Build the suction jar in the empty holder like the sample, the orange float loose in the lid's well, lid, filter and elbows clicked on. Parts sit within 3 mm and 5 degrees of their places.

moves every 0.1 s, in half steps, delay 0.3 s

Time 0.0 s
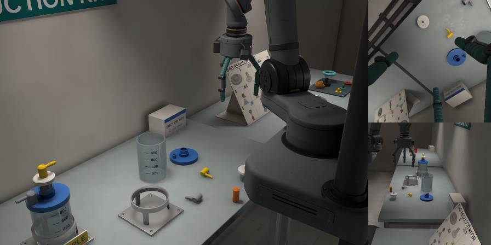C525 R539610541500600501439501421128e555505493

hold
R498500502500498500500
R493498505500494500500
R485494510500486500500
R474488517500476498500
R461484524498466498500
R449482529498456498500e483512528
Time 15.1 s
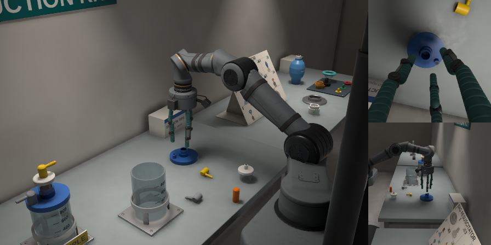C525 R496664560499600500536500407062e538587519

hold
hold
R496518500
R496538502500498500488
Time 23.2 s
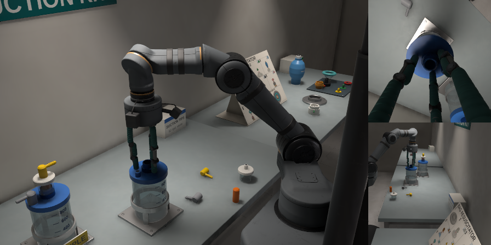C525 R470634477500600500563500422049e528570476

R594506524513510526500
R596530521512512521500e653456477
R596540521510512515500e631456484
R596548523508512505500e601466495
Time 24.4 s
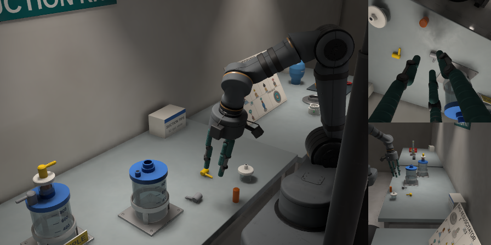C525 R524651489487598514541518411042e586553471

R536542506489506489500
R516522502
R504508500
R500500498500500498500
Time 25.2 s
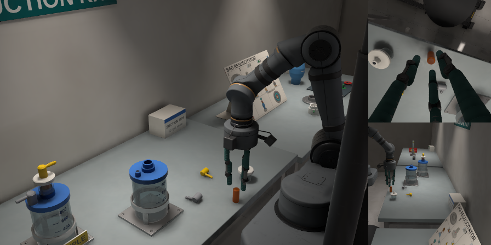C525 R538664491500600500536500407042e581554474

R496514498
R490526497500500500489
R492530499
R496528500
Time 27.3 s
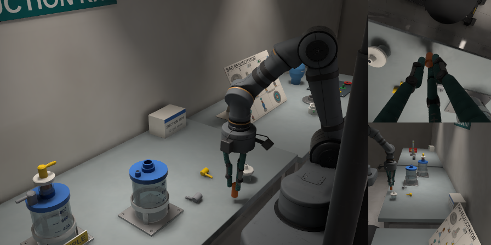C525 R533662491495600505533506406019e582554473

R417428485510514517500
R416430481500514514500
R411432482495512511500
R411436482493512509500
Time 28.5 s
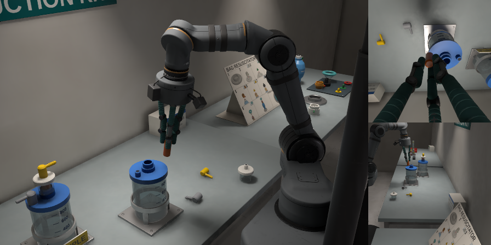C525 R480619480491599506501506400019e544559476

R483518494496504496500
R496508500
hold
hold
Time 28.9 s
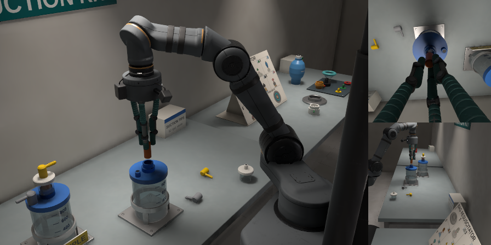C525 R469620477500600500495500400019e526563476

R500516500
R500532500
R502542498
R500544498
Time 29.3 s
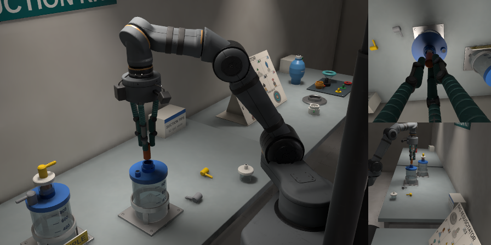C525 R469622477500600500495500400019e526563476

R500538500e506516503
R500528500
R500514500
hold
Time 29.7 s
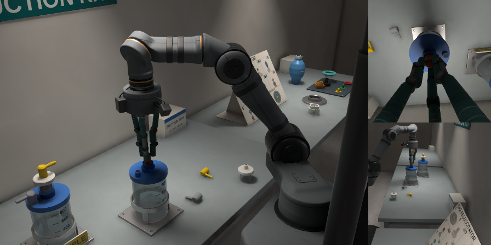C525 R470631477500600500495500400019e528566476

hold
R500504500500500498510
hold
hold
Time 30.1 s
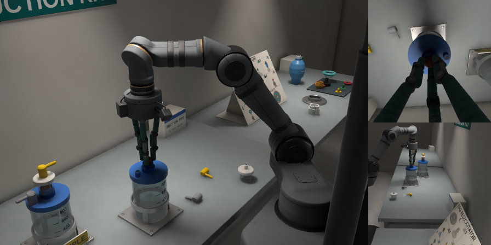C525 R470632477499600500495500400019e528567476

hold
hold
hold
R500478502500502502500
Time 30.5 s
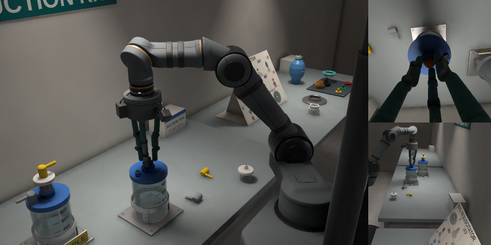C525 R470633477500600500495500400030e528567476

R504458502502504504513
R530452505505510511500
R557464512508516517500
R578496521512520523500
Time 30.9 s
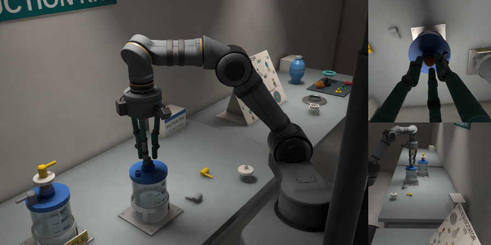C525 R470628477499600501494500400030e529565476

R582534521509520525500
R576558518507520525500
R570568518506520521500
R564576519503520512500e578482488
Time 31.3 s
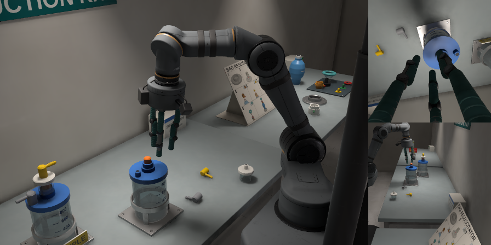C525 R484628481483598509480506402043e555559474

R558582520499520506500e542486501
R550588524498520500500
R546592523499522494500
R536590520502522486500e453514507
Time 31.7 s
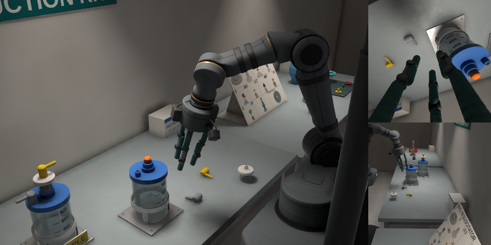C525 R498643484474595515465505406043e573555471

R524588519504520478500
R510572517504516480500
R507550511503512488500
R506522505
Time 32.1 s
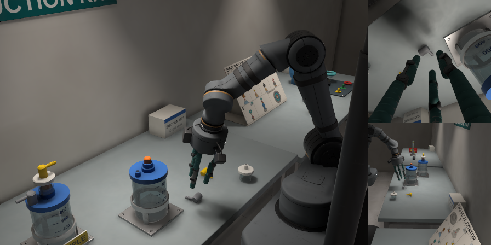C525 R506663489486597519451510413043e565558472

hold
R500500500500500500500
hold
R498502500
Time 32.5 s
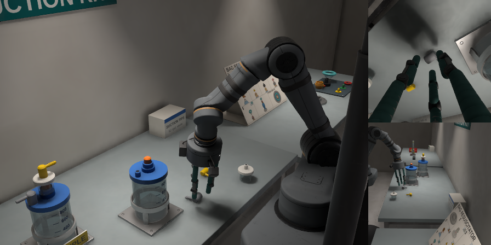C525 R507670490492597521447513416043e559561473

R492516499500506500500
R486530498500510500497
R488538503
R493538505500502500500
R499524506
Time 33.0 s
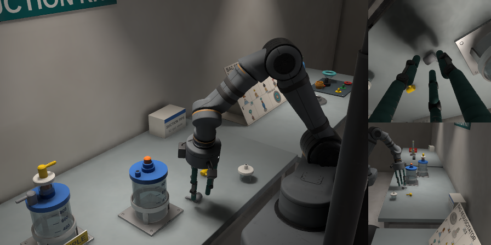C525 R505673490493598521444514418042e555563473

hold
hold
R500500500500500500486
hold
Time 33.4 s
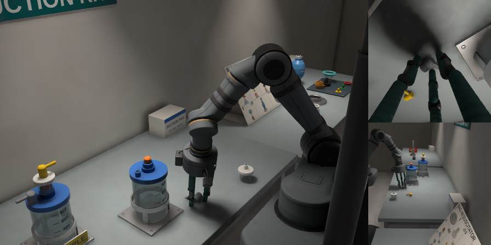C525 R504678491493598521443513419040e552565473

hold
hold
hold
hold
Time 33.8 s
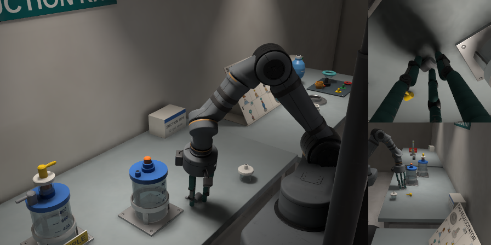C525 R504678491493598521443513419029e552565473

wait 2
R498488502496500502500
R493476505487498505500
R487478511477496508500
R480486518469496511500
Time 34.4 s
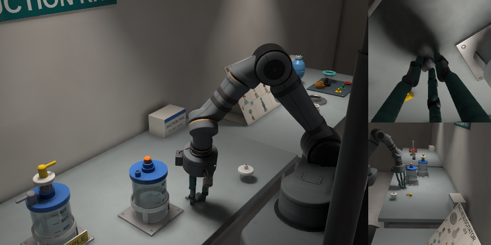C525 R504678491493598521443513419028e552564474

R473490523464496514500
R473492523464496516500
R473494523464494516500
R473494523464494516500
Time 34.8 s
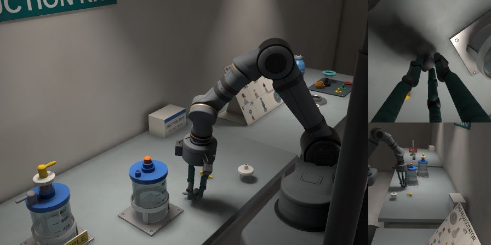C525 R501674494487599503445495417028e555563482

R471496525464494518500
R471496525464494518500
R473498525466494518500
R473498523466496518500
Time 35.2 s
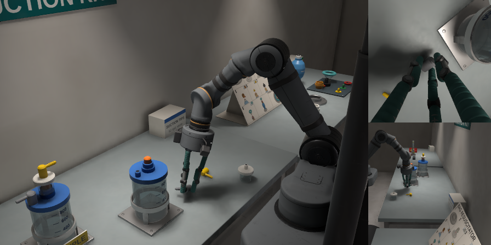C525 R496672499476594476450467420028e553568495

R473498523466496518500
R473500525466496518500
R475502525466496518500
R475502525466496518500
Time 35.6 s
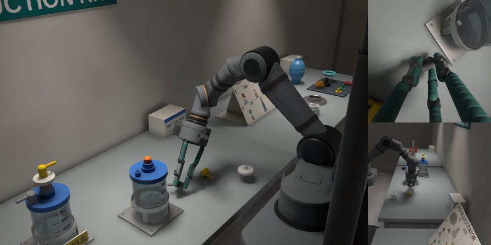C525 R490672505466581452459441431028e549579510

R475504525466496516500e479588564
R475506525466496516500
R475506523466498518500
R475508523468498517500
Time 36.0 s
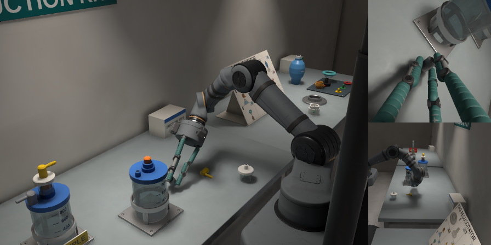C525 R485672510459561432470421447028e544595525

R482512518474498513500
R489516513481500510500
R497518508
R501518506
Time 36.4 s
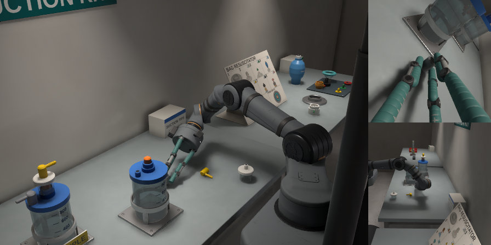C525 R480674516455538419482407467028e539615535

R502510502500500500500
hold
hold
hold
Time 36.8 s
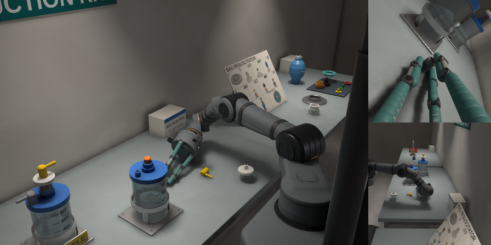C525 R479677517454531417485405473028e538622537

R500502500500500500508
hold
hold
hold
R500500500
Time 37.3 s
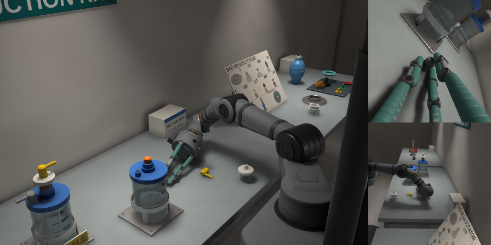C525 R479678517454530416485405473030e539622537

hold
hold
R508492515502500498500
R515486528506500499508
R512484523515500496500
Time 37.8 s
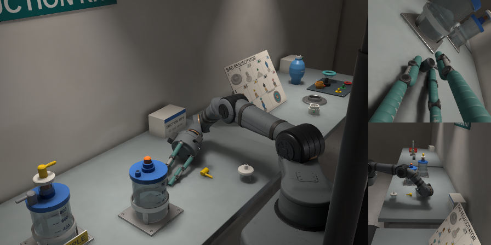C525 R479678517454530416485405473036e539622537

R505488509525498491500
R500488498532498487500
R498490496534496486500
R498492496534496486500
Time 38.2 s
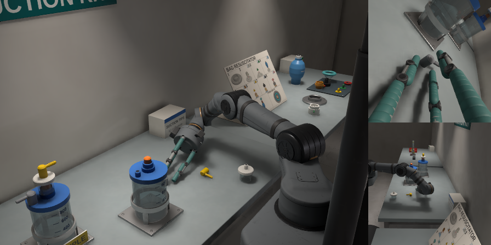C525 R482675522456541420482409463044e540615537

R497492494534496486500
R499492494534496486500
R499492494534496486500e497446451
R499492494532496485500e499454450
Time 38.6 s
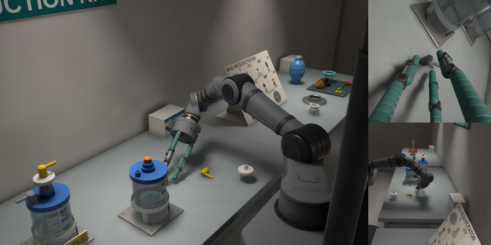C525 R481673521463564433474423442044e540599529

R497492494532496485500
R497492494534496486500
R497492494532494485500
R499492494532494483500
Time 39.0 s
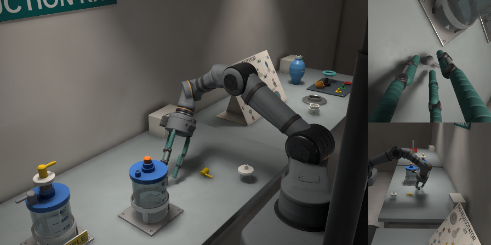C525 R481671519472582450468443424044e540588518

R497494494532494483500
R497494492532494483500
R497494494532496483500
R497494494532496483500
